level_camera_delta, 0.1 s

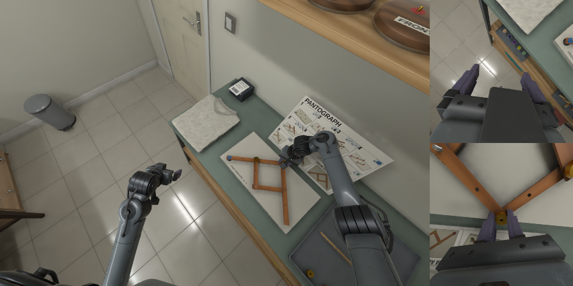R 360 809 274, 0 100 0, -82 0 57, 27. L -207 703 201, 9 88 46, 98 2 -22, 94. Base. Camera 860, 0 90 43, 100 0 0

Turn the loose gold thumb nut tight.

R501500500500501500508 L500500500 B500500500
